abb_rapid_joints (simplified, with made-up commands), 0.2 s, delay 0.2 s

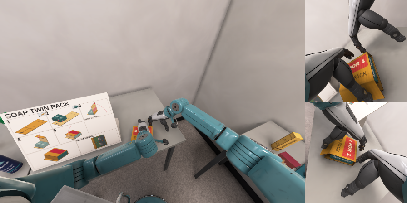R joints 63 4 -68 64 69 -62 -29, 495 68 44, -6 -7 -100, 18 98 -7, 96, tips 15 -12 123, 21 97 126, 4 107 125. L joints 23 18 -54 114 -25 -103 77, 433 140 35, 17 10 -98, -84 -50 -20, 96, tips 15 24 116, 21 -117 117, 4 -118 118. Torso joints 323. Base. Head 14 43. Camera 143 19 584, 71 17 -68, 23 -97 0
T_ROB_R: MoveAbsJ [62.7,4.0,-68.3,64.3,69.4,-62.1,-29.4], v10, fine, tool0;
T_ROB_R: g_MoveTo 96.0;
T_ROB_R: Set_thumb [15.5,-12.0,122.8];
T_ROB_R: Set_index [20.7,96.7,126.3];
T_ROB_R: Set_middle [4.2,106.6,125.2];
T_ROB_L: MoveAbsJ [22.7,18.2,-53.9,114.5,-25.1,-102.6,77.3], v10, fine, tool0;
T_ROB_L: g_MoveTo 96.0;
T_ROB_L: Set_thumb [15.1,23.9,116.5];
T_ROB_L: Set_index [21.0,-116.9,117.2];
T_ROB_L: Set_middle [4.0,-118.2,118.5];
Set_torso [322.5];
Set_base [0.0,0.0,0.0];
Set_head [13.5,42.8];

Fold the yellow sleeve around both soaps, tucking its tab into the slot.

T_ROB_R: MoveAbsJ [62.2,5.0,-68.4,66.4,69.2,-62.5,-28.6], v50, fine, tool0;
T_ROB_R: Set_thumb [15.4,-12.0,123.1];
T_ROB_R: Set_index [22.7,95.4,126.6];
T_ROB_R: Set_middle [4.2,106.0,125.2];
T_ROB_L: MoveAbsJ [22.9,17.9,-54.9,114.4,-27.4,-103.2,77.6], v20, fine, tool0;
T_ROB_L: Set_thumb [17.0,19.3,118.4];
T_ROB_L: Set_index [21.7,-117.5,117.1];
T_ROB_L: Set_middle [4.4,-118.2,118.3];
Set_base [0.1,0.0,0.0];
Set_head [13.4,42.9];
